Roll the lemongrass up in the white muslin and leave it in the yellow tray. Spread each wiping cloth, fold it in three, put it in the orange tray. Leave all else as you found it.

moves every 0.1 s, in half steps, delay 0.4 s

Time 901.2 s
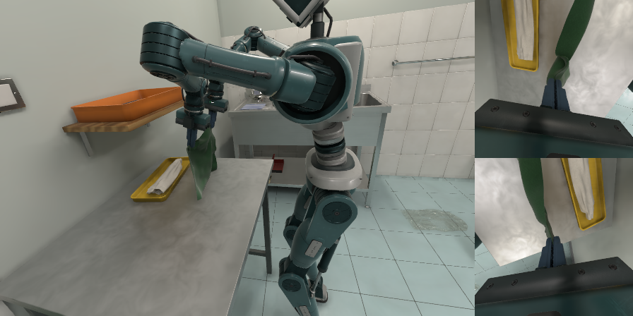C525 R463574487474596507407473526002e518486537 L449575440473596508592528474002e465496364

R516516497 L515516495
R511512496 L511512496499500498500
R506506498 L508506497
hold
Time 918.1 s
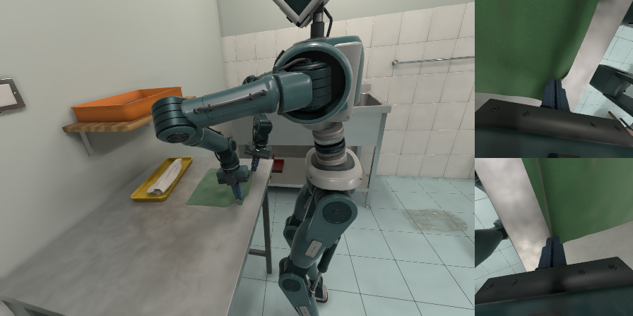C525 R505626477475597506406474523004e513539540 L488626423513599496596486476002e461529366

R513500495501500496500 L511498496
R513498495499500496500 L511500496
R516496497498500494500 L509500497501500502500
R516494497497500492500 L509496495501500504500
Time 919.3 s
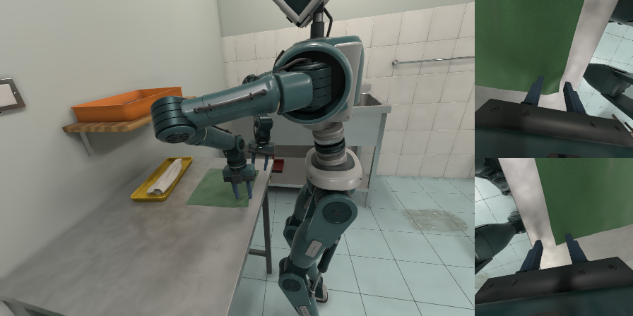C525 R512622475487599504404486523046e513536542 L493622421507600498597493476040e461528364

R490488501497500492500e497476503 L497486499
R492490503499500496500e499482503 L496490499501500502500
L498494501
hold
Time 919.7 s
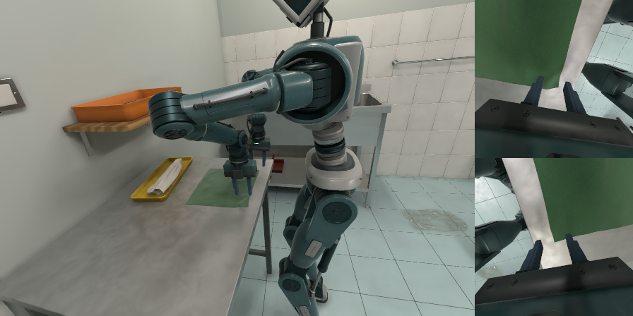C525 R510618475497600501403497524046e513531543 L493618421502600499597498476040e461525363

hold
hold
R499500498
hold
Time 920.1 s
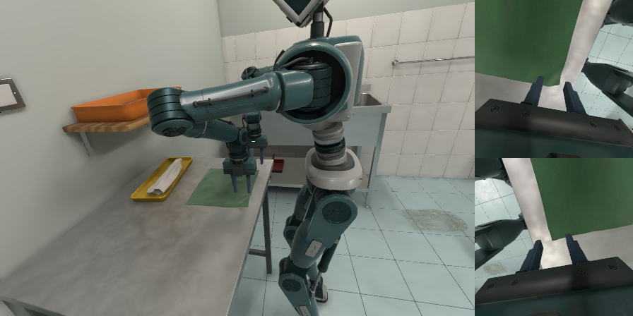C525 R508616476500600501403500524046e513528543 L492616421501600500597499476040e461524362

hold
hold
hold
hold
hold
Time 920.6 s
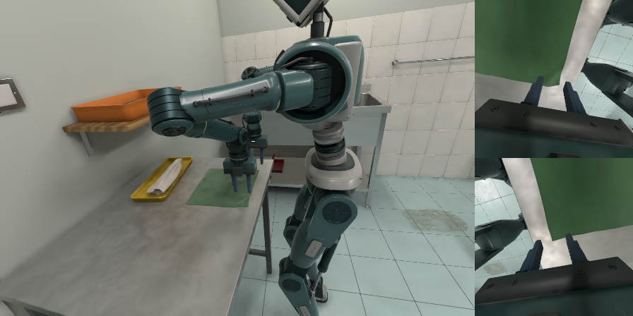C525 R508616475500600501403500524046e513528543 L492616421501600500597499476040e461524362

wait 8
R496506501499500498492 L497508499500500500492
R492514501 L496514499
R487520500500500500492 L493520498
R487524498500500500494 L491524499
R487524498 L493526498
R487524500498500501500 L493526498501500502500
R490526501 L496526499e504528494
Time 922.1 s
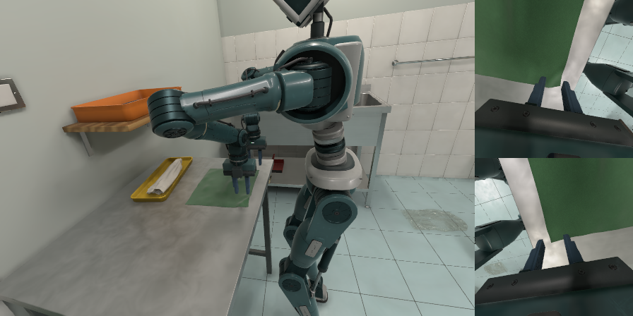C525 R507619476500600500403500524034e513530543 L491618421501600500597499476032e461526362

R494526500 L496526499e506532492
R496522499 L497520499e505524496
R500516500 L498514501
R500510500 L498508501
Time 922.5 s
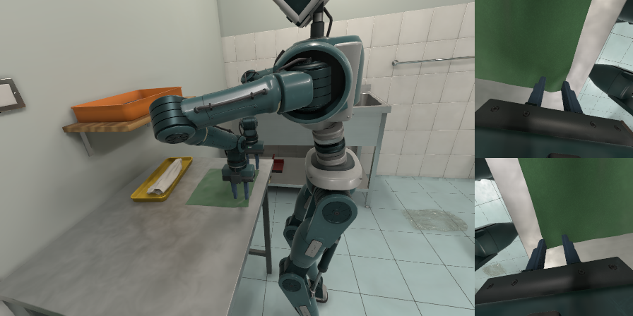C525 R504624475500600500403500524032e512533542 L490624420500600500597500476032e462530362

hold
R500500500
hold
hold
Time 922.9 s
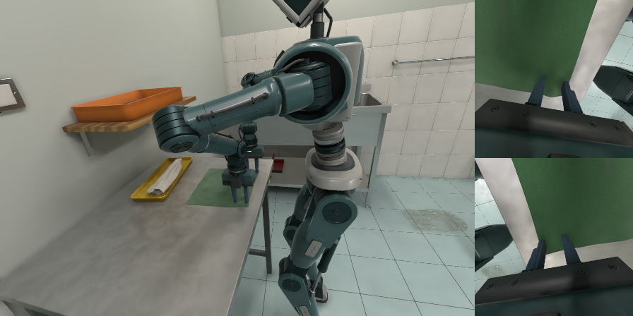C525 R504628475500600500403500524032e512535541 L489627420500600500597500476032e462534362

R500502500 L500502500
L500504500
R500504500
R500506500 L502506499
hold
R500504500 L500504500
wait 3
R498504501499500498492 L500504500500500500492
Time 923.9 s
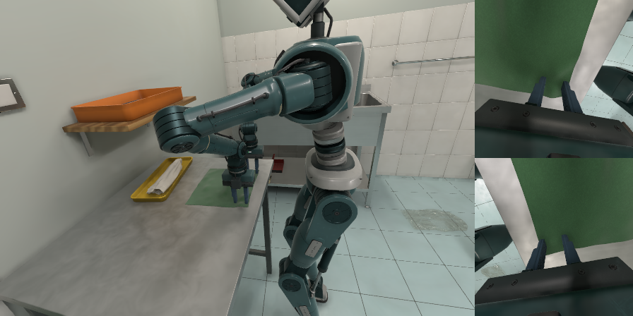C525 R504628475500600500403500524032e512535541 L489627420500600500597500476032e462534362

R496504501 L496504501
R494504502500500500492 L494504502500500500492
R492504503 L492504501500500500492
R492504503500500500492 L490504501500498500492
R491504503 L490504501501498502493
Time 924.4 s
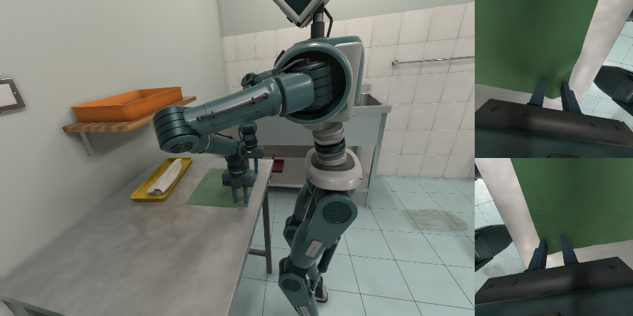C525 R504628475501600500403501524024e512535541 L489627420500600500597500476024e462534362

R492504503500500500496 L490504501499500503495
R492506503 L492504501498500501497
R494504502500500500497 L492504501500500500500
L496504501500500500497
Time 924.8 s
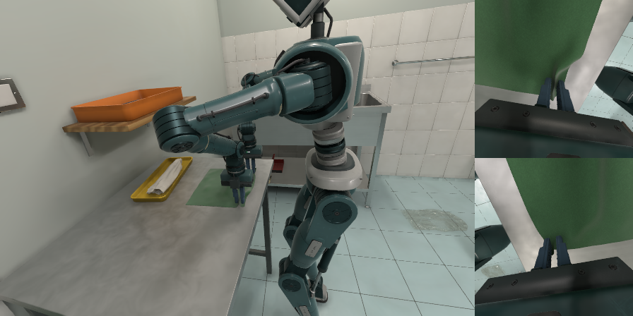C525 R502628476501600500403501524011e512535541 L488627421500600500597500477008e462533361

hold
R498506501
hold
hold
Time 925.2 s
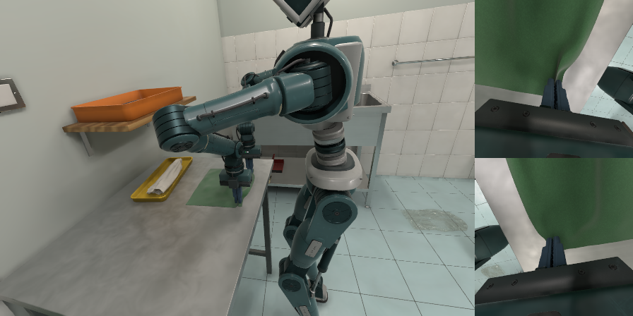C525 R501628476501600500403501524002e512535541 L487627421500600500597500477002e462533362

R498504501
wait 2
R496498501 L496498501
R492490501501498502500 L492490503501500502500
R489482499499498504500 L491482503501500504500
R487478500 L489478504
R484476503501500504500 L484478503501500504500
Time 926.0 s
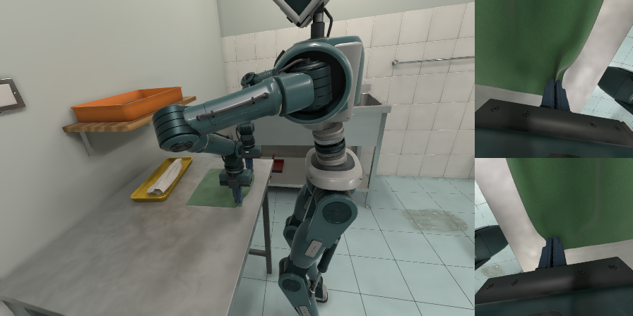C525 R501628476501600500403501524002e512535541 L487627421500600500597500477002e462533362

R480474505501500504500 L480476505
R479472505501500504500 L480474505501498504500
R475470507501500504500 L477470506
R473468507501500504500 L475468507501500504500
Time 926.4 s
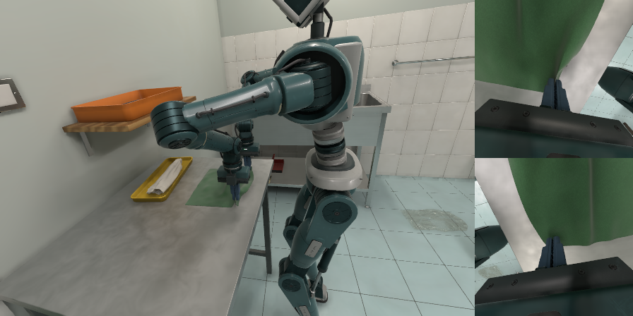C525 R498623476498600500403498523002e512532541 L484623422497600500597503477002e462530361

R473468507 L473470507
R473468507501500502500 L473470507501500502500
R470468506 L471470508501500502500
R471470508501500502500 L473470507
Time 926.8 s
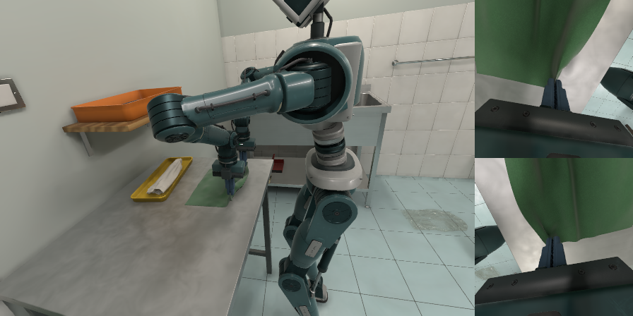C525 R493617478495600501403495523002e512527542 L479617423495600501597505477002e462526359

R471470508e498474501 L473468507501500502500
R471470508 L471470508
R468470507 L470472506
R468472507 L470472506
